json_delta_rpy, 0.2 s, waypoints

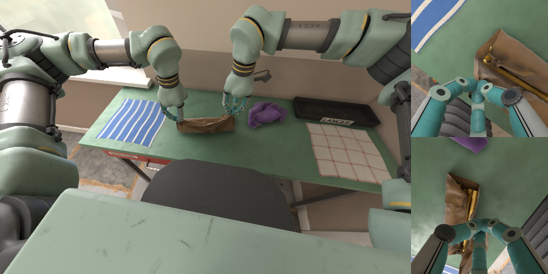R 473 -26 883, 0 0 -100, -100 8 0, 0, tips 0 -2 146, 2 7 148, -9 5 151. L 426 177 854, 0 0 -100, 97 -25 0, 0, tips 0 3 148, 9 -6 147, -4 -5 149. Base. Head 10 56. Camera 96 13 1247, 55 10 -83, 17 -99 0

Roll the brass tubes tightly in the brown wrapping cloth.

{"right": {"position": {"x": 0.0, "y": 0.0, "z": 0.2}, "grip": 0.37, "thumb": {"thumb_x": 0.0, "thumb_y": 29.2, "thumb_z": -22.6}, "index": {"index_x": -35.3, "index_y": -25.8, "index_z": -39.1}, "middle": {"middle_x": 43.5, "middle_y": -24.8, "middle_z": -43.2}}, "left": {"position": {"x": -0.4, "y": 0.3, "z": 0.2}, "rotation": {"roll": 0.0, "pitch": 0.0, "yaw": 0.1}, "grip": 0.36, "thumb": {"thumb_x": 0.0, "thumb_y": -32.9, "thumb_z": -25.4}, "index": {"index_x": -36.3, "index_y": 22.0, "index_z": -34.5}, "middle": {"middle_x": 38.8, "middle_y": 25.1, "middle_z": -40.9}}}
